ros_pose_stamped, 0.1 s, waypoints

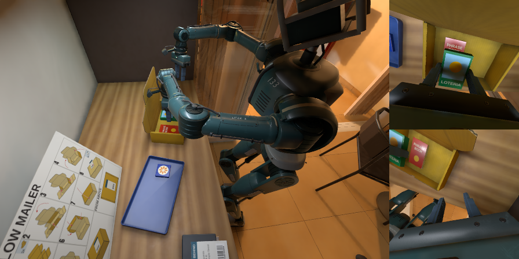R 500 -245 186, -1 21 -98, 71 -68 -16, 44. L 502 -11 120, -1 0 -100, 9 -100 0, 57. Base. Camera 324 624 743, 5 -67 -74, -99 -15 6
right_pose: {position: {x: 0.4997, y: -0.2453, z: 0.1860}, orientation: {x: -0.917, y: -0.385, z: -0.035, w: 0.102}}
right_gripper: {position: 0.0441}
left_pose: {position: {x: 0.5019, y: -0.0110, z: 0.1204}, orientation: {x: -0.999, y: -0.043, z: 0.007, w: 0.002}}
left_gripper: {position: 0.0573}
base: {forward: 0.0000, left: 0.0000, turn_left: 0.000}

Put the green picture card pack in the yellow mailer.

right_pose: {position: {x: 0.4992, y: -0.2450, z: 0.1858}, orientation: {x: -0.918, y: -0.381, z: -0.037, w: 0.101}}
left_pose: {position: {x: 0.5127, y: -0.0807, z: 0.1105}, orientation: {x: -0.999, y: -0.048, z: 0.005, w: 0.001}}
left_gripper: {position: 0.0518}
base: {forward: -0.0003, left: 0.0000, turn_left: 0.001}
